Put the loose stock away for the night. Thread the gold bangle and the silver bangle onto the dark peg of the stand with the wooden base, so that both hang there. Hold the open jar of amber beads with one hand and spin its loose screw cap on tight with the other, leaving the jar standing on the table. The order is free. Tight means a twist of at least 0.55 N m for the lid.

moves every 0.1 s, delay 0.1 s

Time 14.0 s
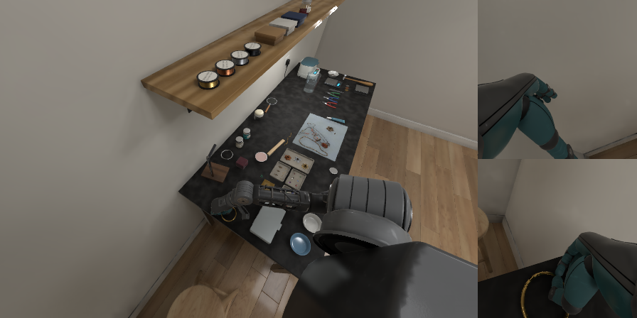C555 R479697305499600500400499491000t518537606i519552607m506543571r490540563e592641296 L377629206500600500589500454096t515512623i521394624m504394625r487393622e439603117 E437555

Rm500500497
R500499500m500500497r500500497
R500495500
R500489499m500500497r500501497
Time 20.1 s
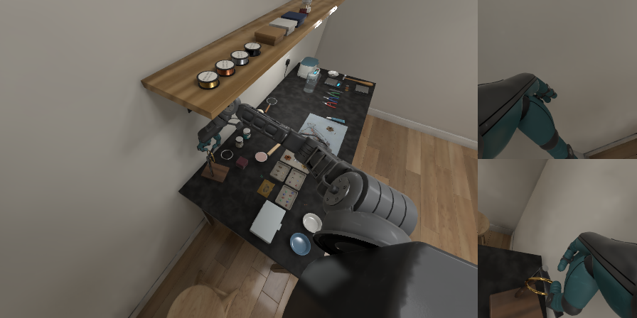C555 R468641362494600497413493452010t518529606i518565607m506543572r490540564e568618340 L377629206500600500589500454096t515512623i521394624m504394625r487393622e439603117 E437555

R534503529501493498500
R535517532501493498500
R531526533501493498500
R526532533501494498500
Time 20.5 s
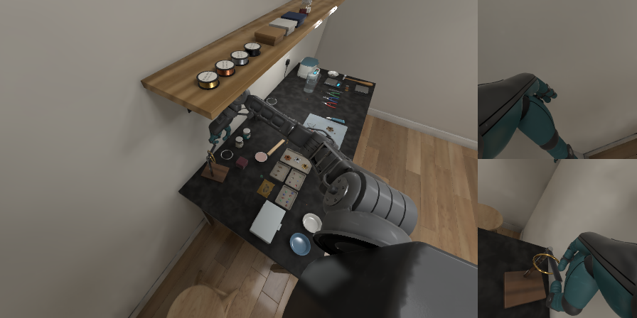C555 R482644374496600498418496443010t517529606i518565607m506543574r490541566e572614341 L377629206500600500589500454096t515512623i521394624m504394625r487393622e439603117 E437555

R519537532501495498500
R511541530501495499500
R498544523501495499500
R485545515502496499500
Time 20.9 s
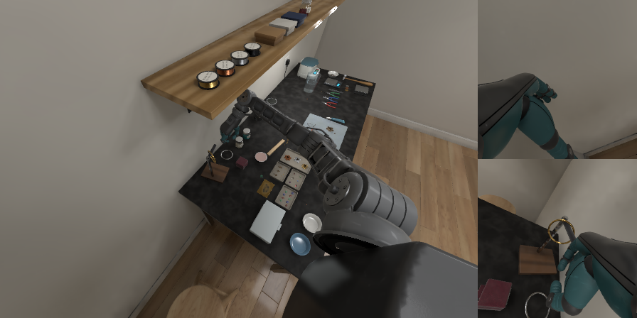C555 R489660387498600498423497437010t517529606i518565607m506543574r490541566e565615342 L377629206500600500589500454096t515512623i521394624m504394625r487393622e439603117 E437555

R473543504502497499500
R468541495501497499500
R473540492501498499500
R481538493
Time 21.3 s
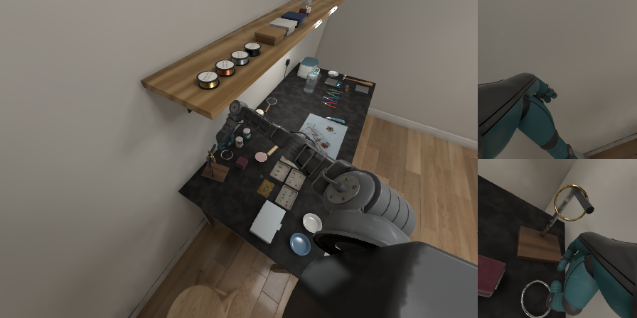C555 R478679388499600499426499433010t517529606i518565607m506543574r490541566e549619340 L377629206500600500589500454096t515512623i521394624m504394625r487393622e439603117 E437555

R490530496
R495521498501499500500
R499510500
R500503500
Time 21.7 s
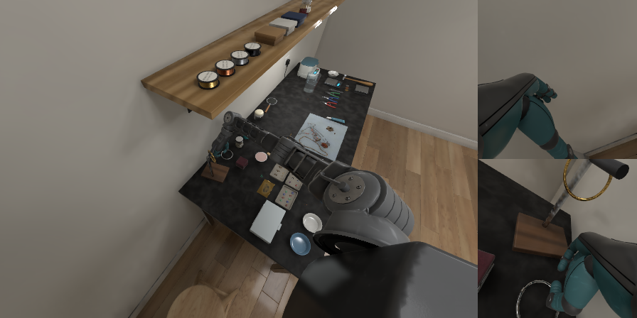C555 R475690386500600500427500432010t517529606i518565607m506543574r490541566e543620339 L377629206500600500589500454096t515512623i521394624m504394625r487393622e439603117 E437555

hold
R500500500
hold
hold
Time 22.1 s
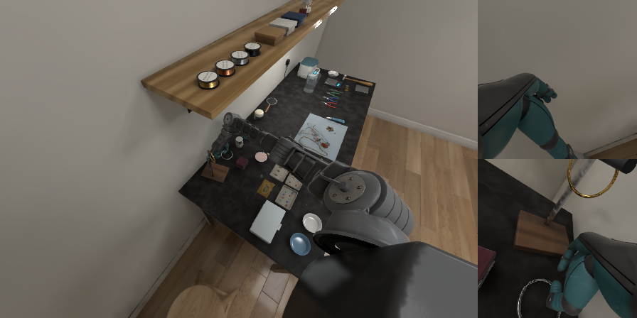C555 R475690386500600500427500432010t517529606i518565607m506543574r490541566e543620339 L377629206500600500589500454096t515512623i521394624m504394625r487393622e439603117 E437555

hold
hold
hold
hold
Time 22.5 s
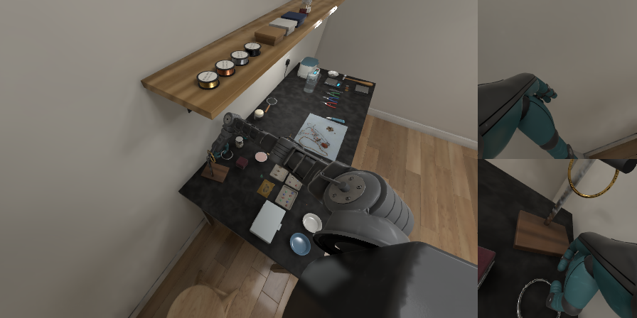C555 R475690386500600500427500432010t517529606i518565607m506543574r490541566e543620339 L377629206500600500589500454096t515512623i521394624m504394625r487393622e439603117 E437555

hold
hold
hold
R500501500
R500503500
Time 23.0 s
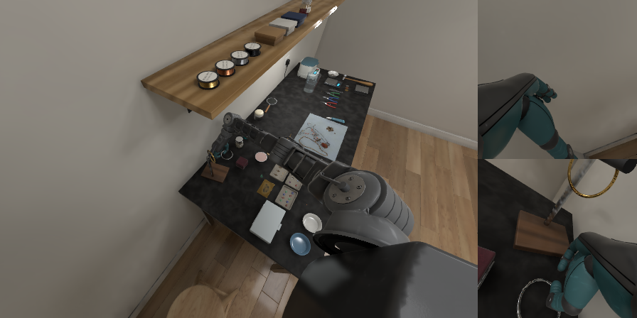C555 R475690386500600500427500432010t517529606i518565607m506543574r490541566e543620339 L377629206500600500589500454096t515512623i521394624m504394625r487393622e439603117 E437555

R499505499
R499505499
R499505499
R499506500
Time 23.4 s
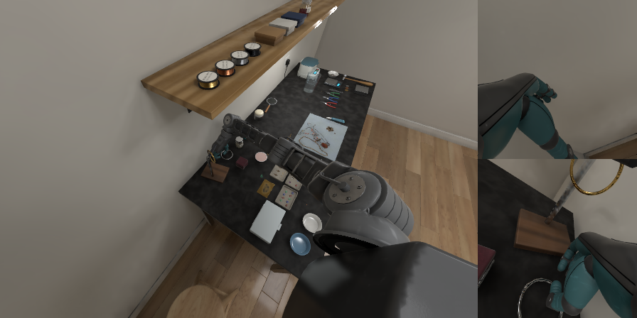C555 R474692386499600500427500432010t517529606i518565607m506543574r490541566e542620338 L377629206500600500589500454096t515512623i521394624m504394625r487393622e439603117 E437555

R500506500
R500506499500501500500
R500506499
R499506499
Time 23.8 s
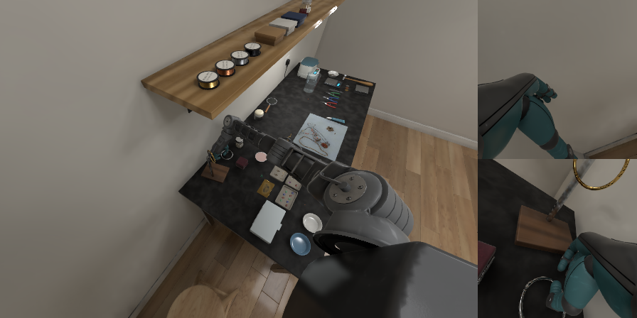C555 R474695386500600500426500432010t517529606i518565607m506543574r490541566e541620338 L377629206500600500589500454096t515512623i521394624m504394625r487393622e439603117 E437555

R499505500
R499505500
R500505500
R500505500
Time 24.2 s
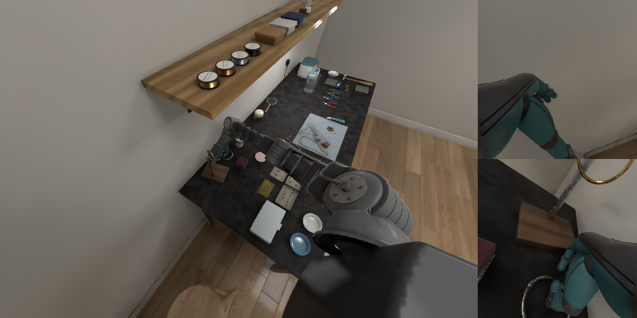C555 R474697386500600500426500432010t517529606i518565607m506543574r490541566e539620337 L377629206500600500589500454096t515512623i521394624m504394625r487393622e439603117 E437555

R500505500
R501500500i499500501
R501499499
hold
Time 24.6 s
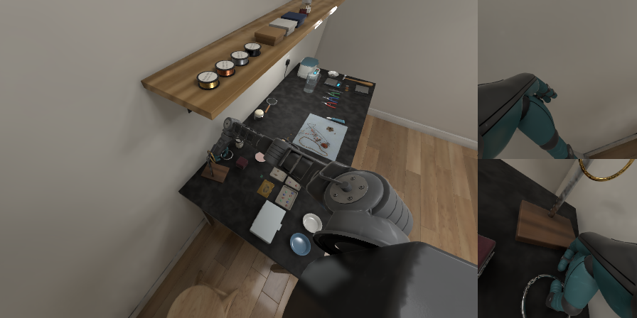C555 R474697386499600500426500432009t518530606i518565607m506543574r490541566e539620337 L377629206500600500589500454096t515512623i521394624m504394625r487393622e439603117 E437555

hold
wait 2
Rt500505500i501495500
hold
hold
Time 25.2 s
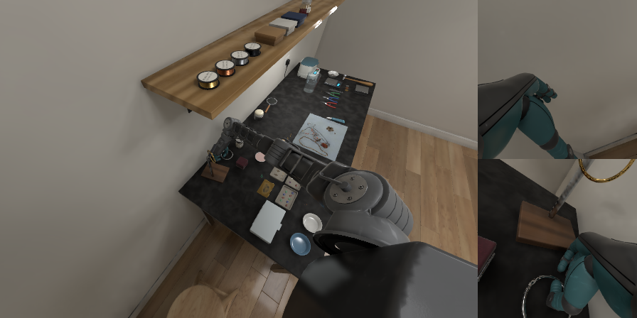C555 R474697386500600500426500432004t518533606i518561608m506543574r490541566e539620337 L377629206500600500589500454096t515512623i521394624m504394625r487393622e439603117 E437555

Ri500495500
Rt500501500
Rt500501500i500495500
Rt500503500i501495500
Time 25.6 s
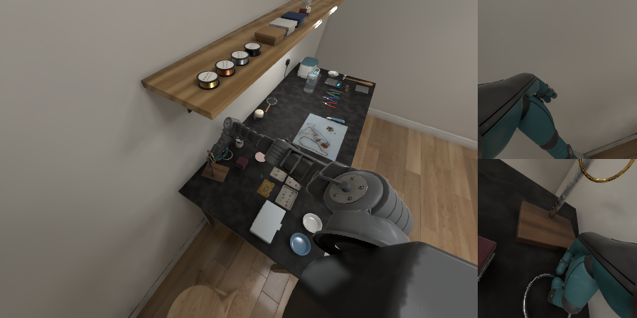C555 R474697386500600500426500432000t518535606i519556608m506543574r490541566e539620337 L377629206500600500589500454096t515512623i521394624m504394625r487393622e439603117 E437555

Rt500503500
Rt500503500i500496500
R500501500t499500500i500498500
Rt500500499i500498499m500500499
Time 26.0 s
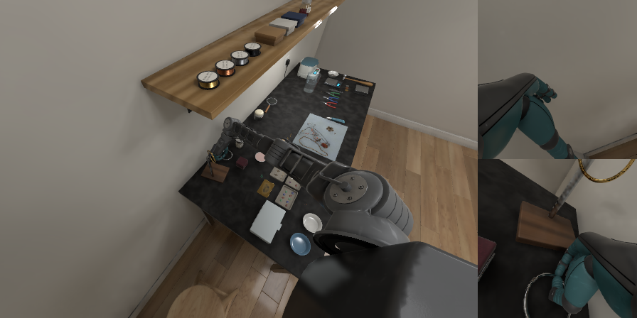C555 R474697386499600500426500432000t517537607i519553608m506543574r490541566e539620337 L377629206500600500589500454096t515512623i521394624m504394625r487393622e439603117 E437555

Rt501503497i501496497m500500497r500500497
hold
R501501500t501505498i501496498m500500497r500500497
Rm500500497r500500497
Rm500500497
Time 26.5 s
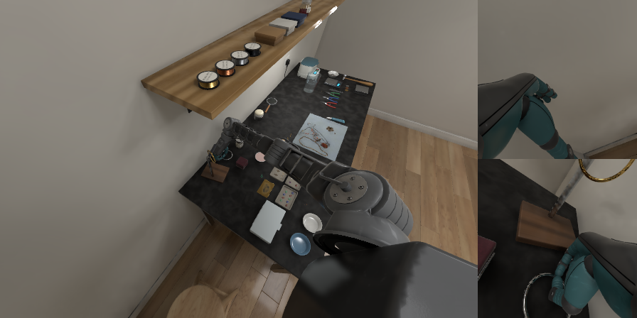C555 R474697386499600500426500432000t518537606i519552607m507543571r490541563e539620337 L377629206500600500589500454096t515512623i521394624m504394625r487393622e439603117 E437555

Rm500500497r500500497
R500498500m500500497r500501497
R500494500500500499500
R500488500500499499500m500500497r500501497
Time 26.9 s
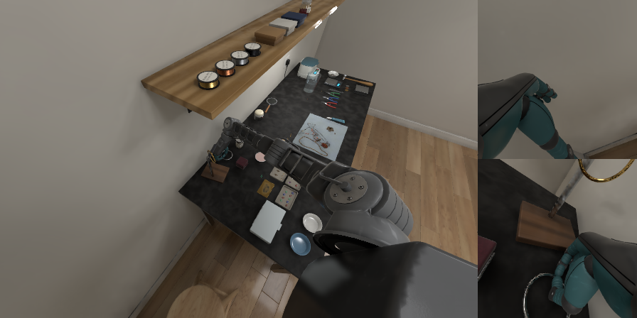C555 R474697386500600500426500432000t518537606i520552608m507543567r490541559e539620338 L377629206500600500589500454096t515512623i521394624m504394625r487393622e439603117 E437555

R500481500
R500475500
R500470499t500504498m500501498r500501499
R500468500
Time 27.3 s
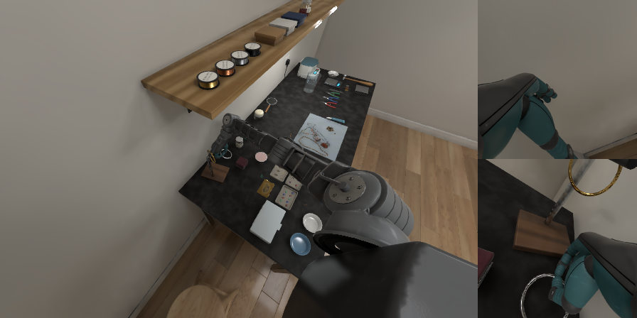C555 R474688386501600500427501432000t518537606i520552608m507543564r490542556e545620339 L377629206500600500589500454096t515512623i521394624m504394625r487393622e439603117 E437555

R500474500
R500483500
R500492499499500500500
R500498500
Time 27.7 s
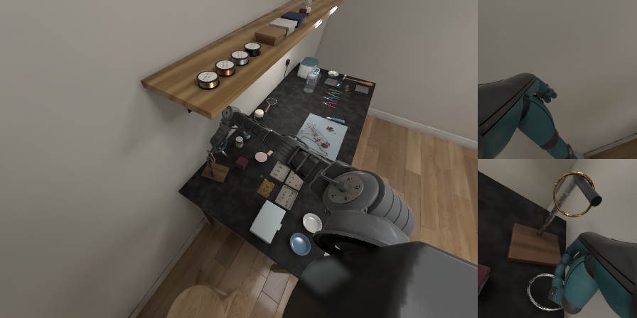C555 R474679386501600500427501432000t518537606i520552608m507544563r490543556e548619340 L377629206500600500589500454096t515512623i521394624m504394625r487393622e439603117 E437555

hold
hold
R503492503500501500500t500506497i501494497
R507482507500502501500t501510494i502490494m500500501r500500501
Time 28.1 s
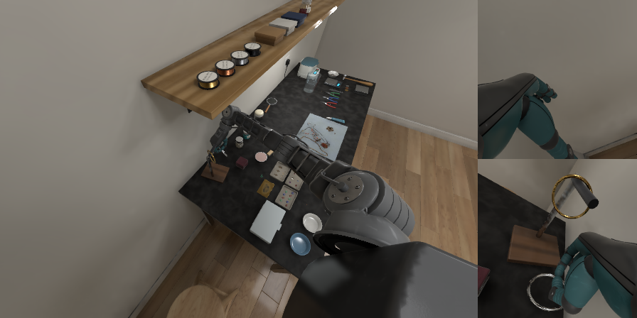C555 R474678386501600500427500432000t518537606i520552608m507544563r490543556e548619340 L377629206500600500589500454096t515512623i521394624m504394625r487393622e439603117 E437555

R514472512500504501500t501513492i502487491
R519467512499505501500t501514492
R517460505499506501500t502515492m500501499r500500499
R510455494498506502500i503487491
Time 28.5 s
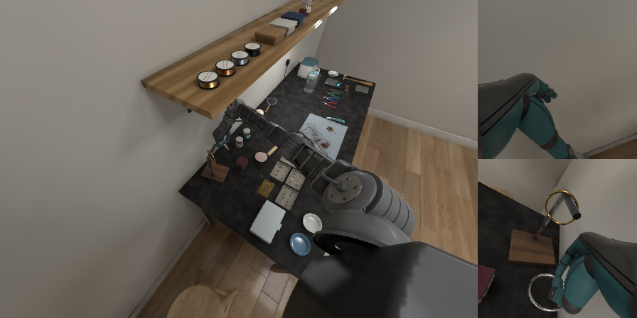C555 R480666390499600499423499437000t518537606i520552608m507544564r490543557e557616342 L377629206500600500589500454096t515512623i521394624m504394625r487393622e439603117 E437555

R497455486498507502500
R487459481498508502500
R480467479499508502500
R479476479499507502500
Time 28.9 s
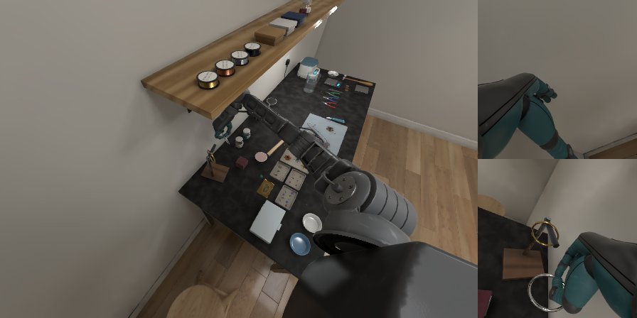C555 R478648384496600498416495445000t518537607i519552608m507545563r490543556e562616342 L377629206500600500589500454096t515512623i521394624m504394625r487393622e439603117 E437555

R484486482498506502500e502502499
R490494486499504502500
R496499492
R498500497
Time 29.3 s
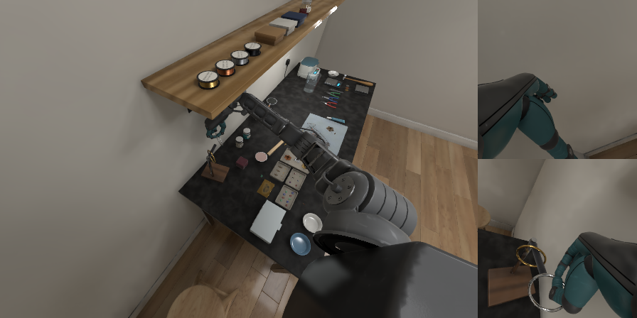C555 R472643377494600497413493452000t518537607i519552608m507545563r490543556e564616342 L377629206500600500589500454096t515512623i521394624m504394625r487393622e439603117 E437555

R499500500499500500500
hold
hold
R498500490
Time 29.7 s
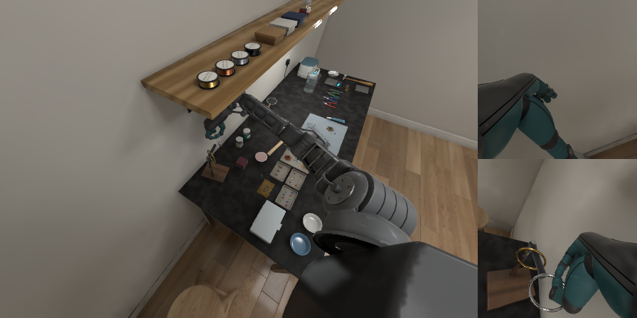C555 R472643377494600496413493452000t518537607i519552608m507545563r490543556e563617342 L377629206500600500589500454096t515512623i521394624m504394625r487393622e439603117 E437555

R496500480
R494502475
R493503476
R494506481
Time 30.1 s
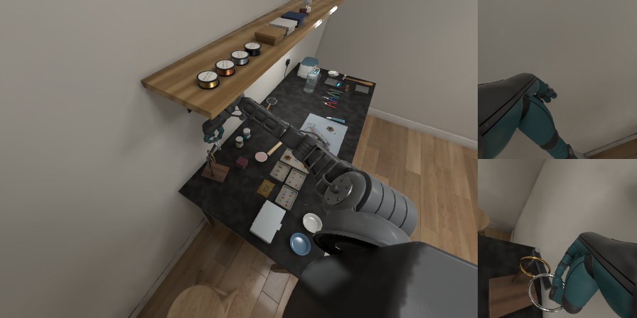C555 R470643369494600496412493452000t518537607i519552608m507545563r490543556e566619340 L377629206500600500589500454096t515512623i521394624m504394625r487393622e439603117 E437555

R496509487
R498510492
R499508496
R500505498
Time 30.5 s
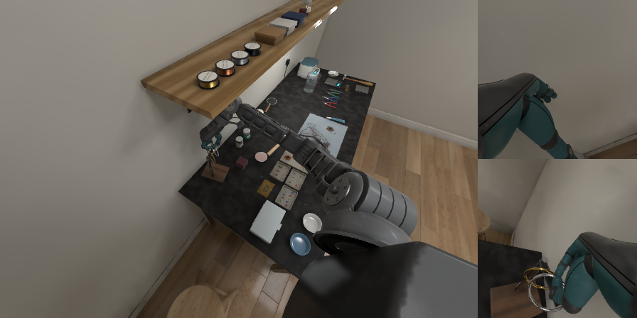C555 R468647364494600496412493452000t518537607i519552608m507545563r490543556e566621338 L377629206500600500589500454096t515512623i521394624m504394625r487393622e439603117 E437555

hold
hold
hold
Rt501507496i502493495 L508503506
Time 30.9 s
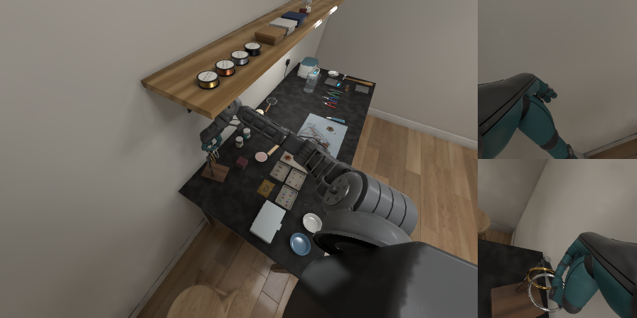C555 R468647363494600496412493452000t518537607i519552608m507545563r490543556e567621338 L377629206500600500589500454096t515512623i521394624m504394625r487393622e439603117 E437555

R500499500t501500500i500499500 L517506513500499500500
R500498501t500498500i500502500 L523508517500498500500
R500498501t500495500i498504500 L525508519
R500497500t499491500i497513500m500499503r500499502 L526508520500499500500
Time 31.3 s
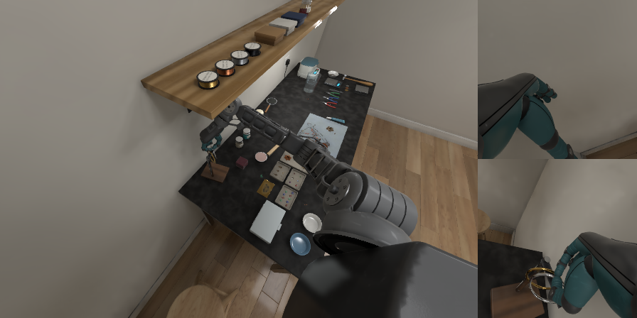C555 R468647364494600496412493452000t518536607i520554608m507545563r490543556e566621338 L385632212500600500590500456096t515512623i521394624m504394625r487393622e439606119 E437555

R501494500t500493500i498511500m500499506r500499505 L526509519500498500500
R506487501501500500500r500499505 L525509519500498500500
R514482502m500500506r500499506 L525508520500498500500
R525484505m500500505r500499505 L526508520
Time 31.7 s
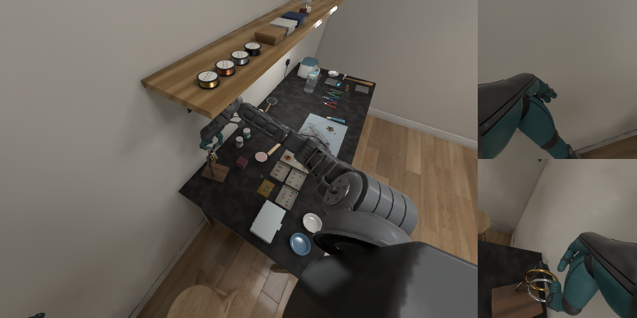C555 R471642364494600497412493452011t518529607i518564608m507544569r490541561e569619339 L396636221500600500591500458096t515512623i521394624m504394625r487393622e438612125 E437555

R533488507m500499505r500499504 L526509520500499500500
R531492506 L526509519500498500500
R522495504r500500501 L525508518
R511497502r500500501 L521506516500499500500
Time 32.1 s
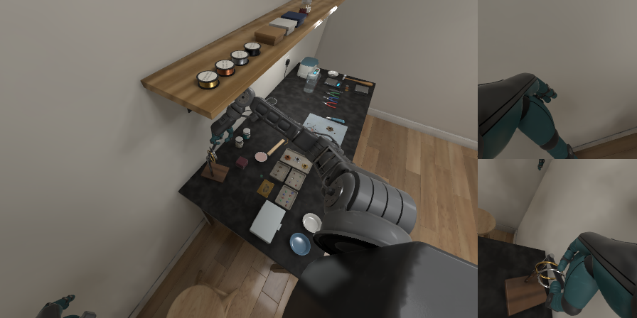C555 R483638367494600497412493452010t518529607i518565608m507543574r490540565e578618338 L407640229500600500592500460096t515512623i521394624m504394625r487393622e438617132 E437555

L516505512
R500500500 L508503507
L502501502
hold
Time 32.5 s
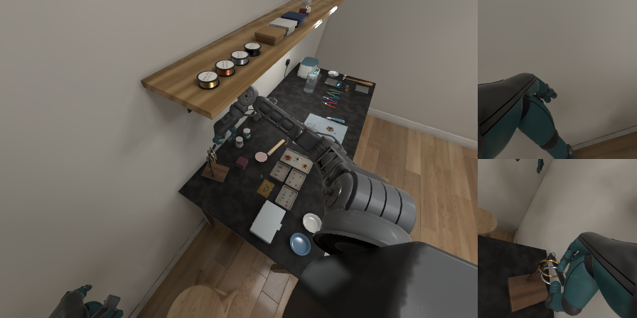C555 R484638367494600497412493452010t518529607i518565608m507543574r490540566e578617337 L411641232500600500592500460096t515512623i521394624m504394625r487393622e438620136 E437555

hold
hold
hold
hold
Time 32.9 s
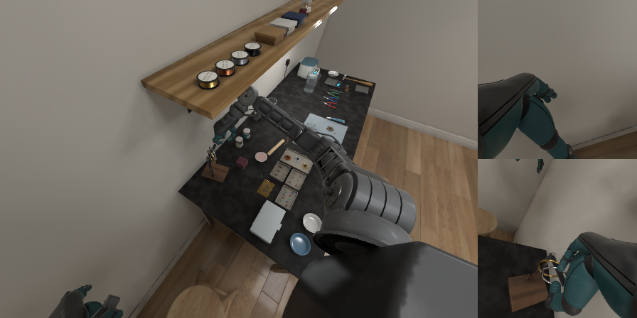C555 R484638367494600497412493452010t518529607i518565608m507543574r490540566e578617337 L411641232500600500592500460096t515512623i521394624m504394625r487393622e438620136 E437555

hold
hold
hold
hold
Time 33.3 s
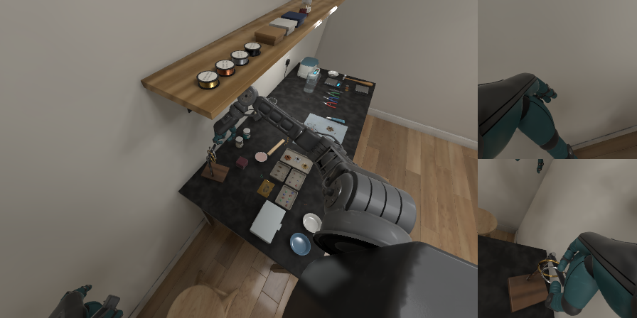C555 R484638367494600497412493452010t518529607i518565608m507543574r490540566e578617338 L411641232500600500592500460096t515512623i521394624m504394625r487393622e438620136 E437555

hold
hold
hold
B500500498
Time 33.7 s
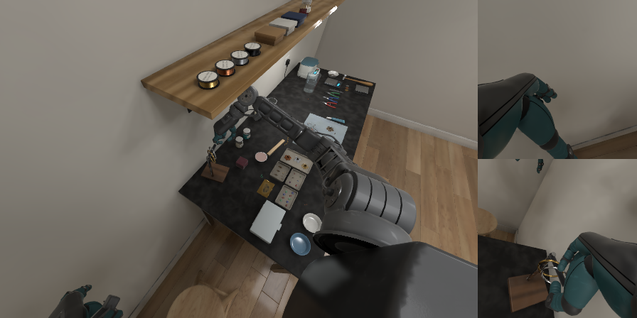C555 R484638367494600497412493452010t518529607i518565608m507543574r490540566e578617338 L411641232500600500592500460096t515512623i521394624m504394625r487393622e438620136 E437555

B500500493
B500500487
B499500481
B499500475
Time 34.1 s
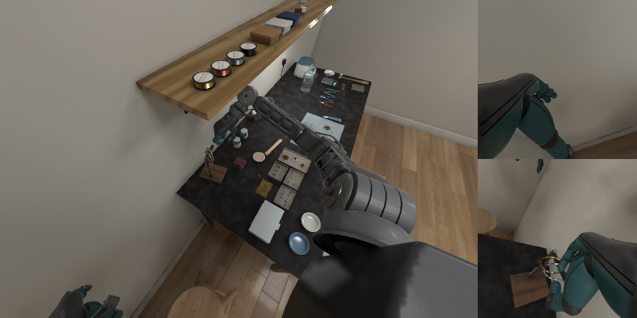C555 R486634368494600497412493453010t518529607i518565608m507543574r490540566e580614337 L411637234500600500591500459096t515512623i521394624m504394625r487393622e437616137 E437555

B499500469
B499500463
B499500457
B499500452
